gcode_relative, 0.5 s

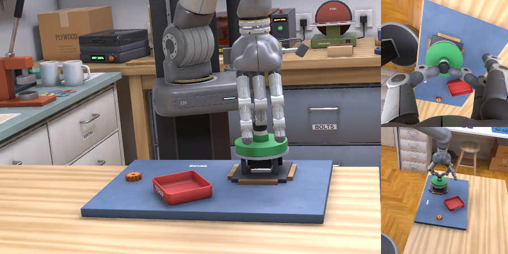R 615 94 131, 0 0 -100, 99 -12 0, 18, tips 0 -23 159, 30 94 177, 0 19 161, -30 101 174. Camera 1838 -117 445, -97 6 -25, 8 99 -8

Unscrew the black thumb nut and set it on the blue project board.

G91 G1 X0.0 Y1.2 Z0.1 A0.2 B-0.1 C58.1 S3.5
M100 (thumb) 0.0 -0.9 0.2
M100 (middle) 0.0 1.0 0.0
M100 (ring) 0.0 -1.5 0.7
